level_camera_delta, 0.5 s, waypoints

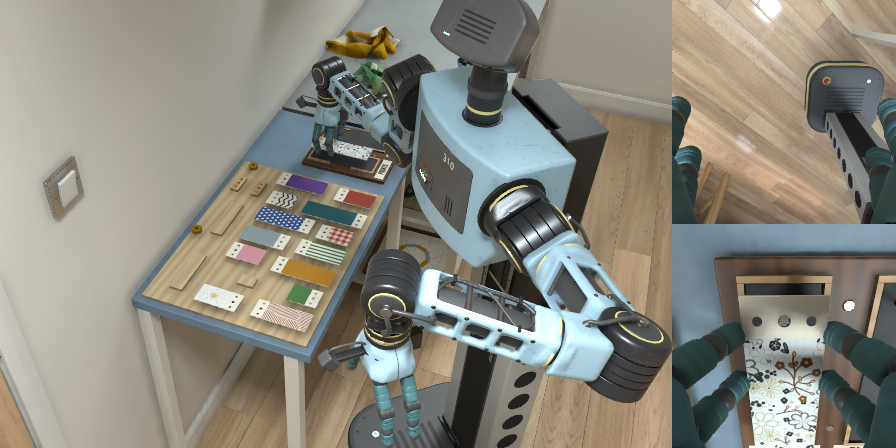R 1 1233 1687, 1 100 0, 35 -1 94, 45, tips 19 -30 131, 19 31 131, -19 31 131, -19 -31 131. L 77 892 633, 0 100 0, -35 0 94, 112, tips 19 66 131, 19 -66 131, -19 -66 131, -19 66 131. Base. Camera 1288, 1 67 74, 100 -2 0

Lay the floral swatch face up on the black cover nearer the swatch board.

R500523500499500501485t500506499i500490498m500490498r500510498 L500500500 B500500500
